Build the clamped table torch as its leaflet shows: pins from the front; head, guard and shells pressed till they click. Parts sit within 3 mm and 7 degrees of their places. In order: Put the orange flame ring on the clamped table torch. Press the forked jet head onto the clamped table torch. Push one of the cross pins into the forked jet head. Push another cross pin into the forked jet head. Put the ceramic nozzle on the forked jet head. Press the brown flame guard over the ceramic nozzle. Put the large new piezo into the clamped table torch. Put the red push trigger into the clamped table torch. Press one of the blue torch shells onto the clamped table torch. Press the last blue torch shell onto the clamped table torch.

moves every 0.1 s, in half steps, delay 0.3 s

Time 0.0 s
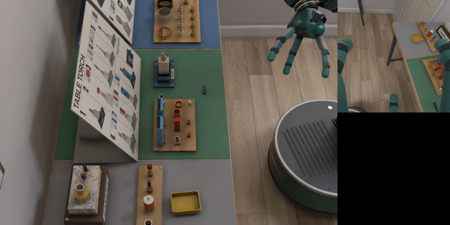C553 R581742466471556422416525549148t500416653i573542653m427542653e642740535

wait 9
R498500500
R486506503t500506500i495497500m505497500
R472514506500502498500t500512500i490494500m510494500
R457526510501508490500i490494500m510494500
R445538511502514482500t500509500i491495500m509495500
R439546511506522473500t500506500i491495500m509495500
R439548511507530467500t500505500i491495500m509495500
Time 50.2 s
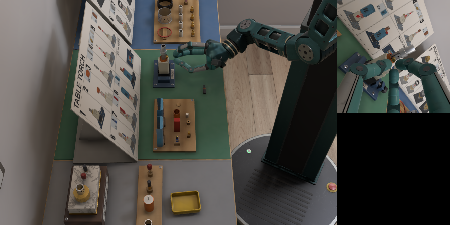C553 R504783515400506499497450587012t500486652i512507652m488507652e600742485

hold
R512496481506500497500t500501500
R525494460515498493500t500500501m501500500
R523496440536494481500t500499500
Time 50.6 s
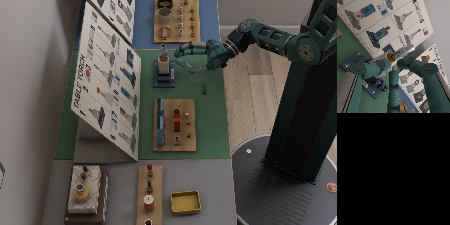C553 R504783515400506499497450587014t500485652i513508652m487508652e600742485

R514500431558490471500t500499500
R506502435569486466500
R503500446573480463500
R500500454573474461500
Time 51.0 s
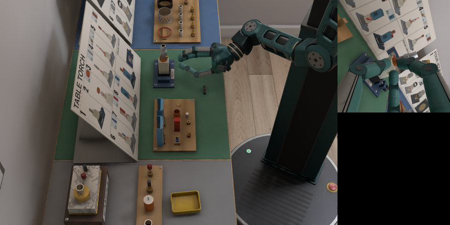C553 R508782505401516498488435575014t500485653i513508652m487507652e610742475

R500502460571470462500
R499502462569464462500
R499500462567458462500
R499500462563454460500
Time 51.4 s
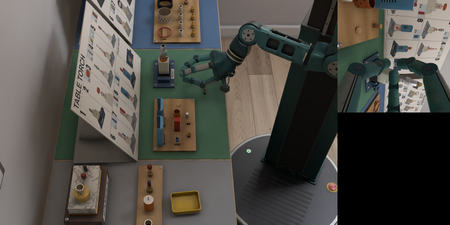C553 R509783494410543499459414529014t500485653i513508652m487507652e614742475

R499502464559452461500
R499504464555446461500
R499504464551442459500
R499504462547438460500
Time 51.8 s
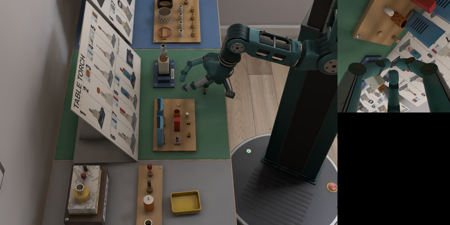C553 R509784484428569499435432465014t500485653i513508652m487507652e605742477

R498504460543436460500
R498504460537432463500
R498502458531430463500
R500504454525426466500
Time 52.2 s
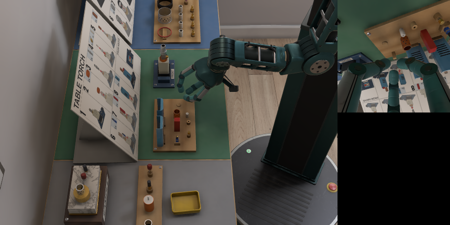C553 R510786477449586499445466424014t500485653i513508652m487507652e593741475

R500506450521424466500
R501510444517426462500
R501512438511432461500
R501522438505450469500
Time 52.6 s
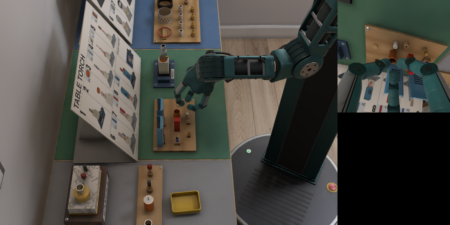C553 R510787466477597499495498400014t500485653i513508652m487507652e585739470

R501528446502470482500
R503524468499486492500
R501512490
R502504500
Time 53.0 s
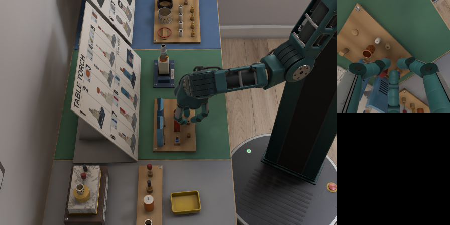C553 R511791455499600500531501405014t500485653i513508652m487507652e577736464

hold
hold
hold
R500510500
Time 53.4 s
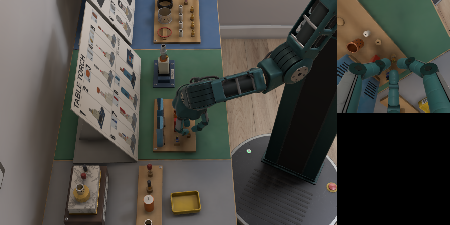C553 R512793452501600500534500406014t500485653i513508652m487507652e577736464

R500520502
R500522502
R500520502
R500516500
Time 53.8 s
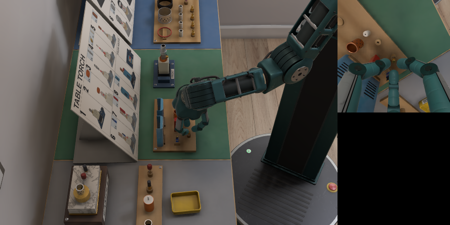C553 R511794452500600500534500406014t500485653i513508652m487507652e577736464

R500510500
hold
hold
hold
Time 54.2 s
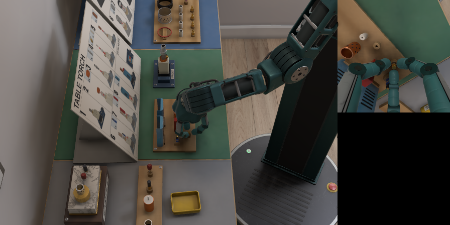C553 R512798453501600500534500406014t500485653i513508652m487507652e577736464

Rt500505500i496498500m504498500
hold
Rt500505500m504498500
Rt500506500i496498500m504498500
Rt500502499i499499499m501499499
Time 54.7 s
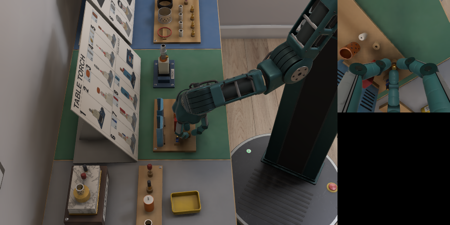C553 R511799453500600500534500406008t500488653i511506652m489506652e577736464

Rt500504498i495497497m505497497
Rt500507496i490494494m510494494
Rt500508495i489494493m511494493
R500498500
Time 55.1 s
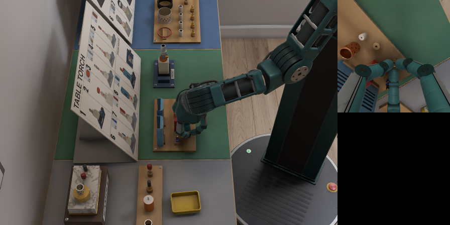C553 R511798453500600500534500406005t500490653i510506652m491505653e577736464

R500492500i490494494
R500486500
R500482500
R502478500
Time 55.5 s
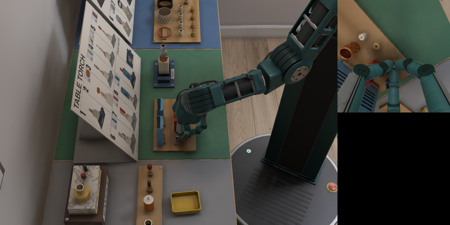C553 R511798453500600500534500406003t500491652i509505652m492505652e577736464

R502476500
R500480500
hold
hold
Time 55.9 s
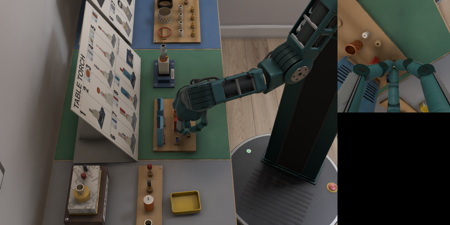C553 R512793453500600500534500406003t500491652i509505652m492505652e578736464

R500500500
hold
R501492510500502502500
R498478528501508506500
R498472546499526514500
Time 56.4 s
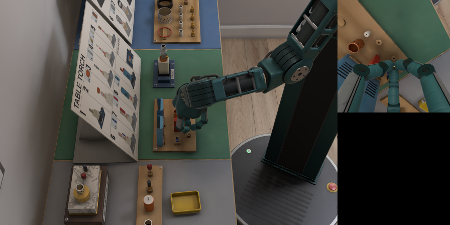C553 R512792453500600500534500406003t500491652i509505652m492505652e577736464

R499476560494548529500
R502486564489564537500
R501490558485572539500
R500492550481574536500
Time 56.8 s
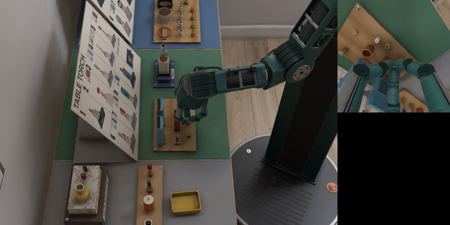C553 R511787463485599499509500400003t500491652i509505652m492505652e582738468

R502494544475574534500
R500496542471572535500
R500496540465568535500
R502496540459566538500
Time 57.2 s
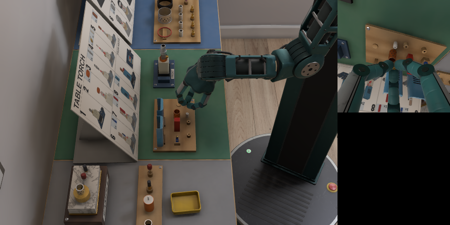C553 R510785473461592499464484408003t500491652i509505652m492505652e590740473

R502496540455562538500
R501496538451560538500
R501496536447556539500
R501498538443550537500
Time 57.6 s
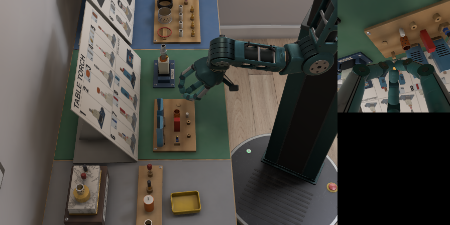C553 R509784482434575499435443450003t500491652i509505652m492505652e600742477

R501498538439546538500
R499498538437542540500
R499498538433538540500
R500498540431532538500
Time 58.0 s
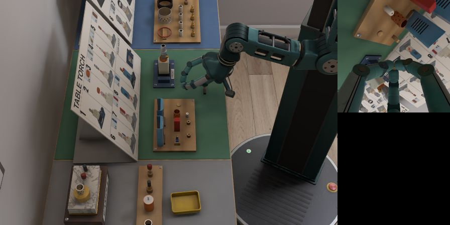C553 R509783489418557499443418498003t500491652i509505652m492505652e611742477

R500498544427526539500
R497496553427522539500
R491494561427518539500
R486492566439512534500
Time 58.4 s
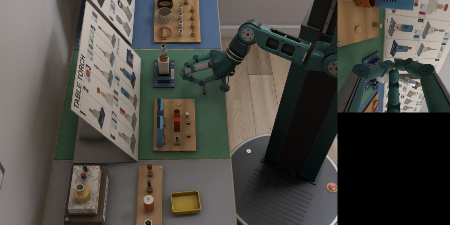C553 R509782500404527499477422559003t500491652i509505652m492505652e614742473

R480492564458506524500
R478494546477502512500
R484498522
R492502503
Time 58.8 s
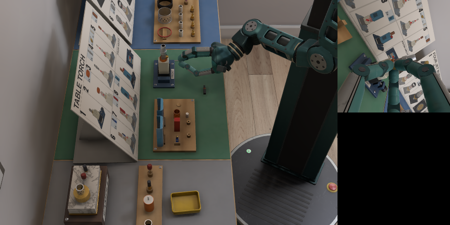C553 R506780512400507500496447585003t500491652i509505652m492505652e603742481

hold
hold
hold
hold
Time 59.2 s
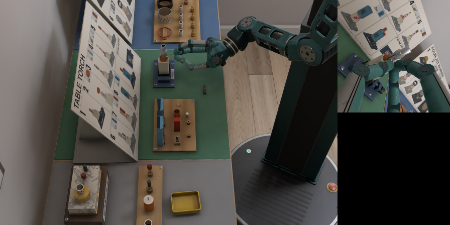C553 R503780515400505500497450587003t500491652i509505652m492505652e600742485

R494500501
R490500499
R486498499
R486498499
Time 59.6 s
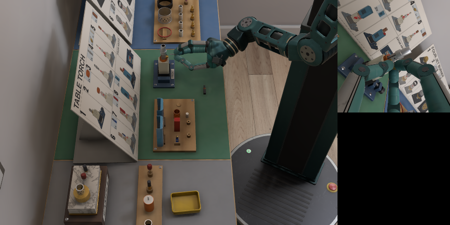C553 R503780515400506500497450587003t500491652i509505652m492505652e600742485

R486500501
R488500501
R492500499
hold
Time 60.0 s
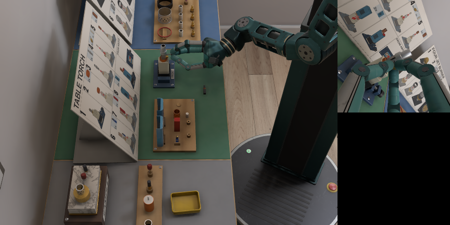C553 R500780514400506500497450587003t500491652i509505652m492505652e599741486

R500500500
hold
hold
R494500501
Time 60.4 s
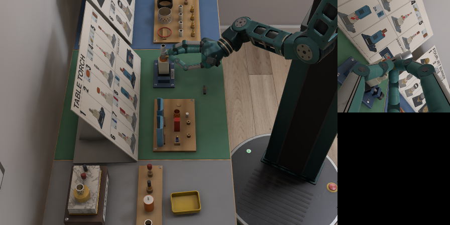C553 R499780514400506500497450587003t500491652i509505652m492505652e598741486

R490500499
R492500499
Rm510495494
Rm510495494
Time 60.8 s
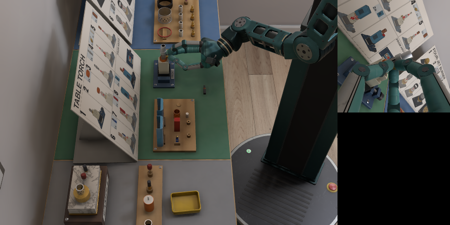C553 R498780514400506500497450587003t500491652i509505652m492505652e597741487

Rm510495494
Rt500505498i492496496m508496496
Rt500502499i497499499m503499499
Rt500499500i501500500m499500500
Rt500499500i501501500m499501500
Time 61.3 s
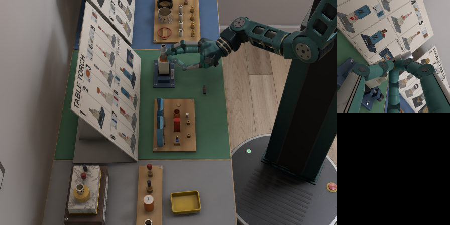C553 R498780514400506500497450587003t500490652i509505651m491505652e597741487

Rt500498500i502501500m499501500
Rt500498499i503502500m498501499
hold
hold
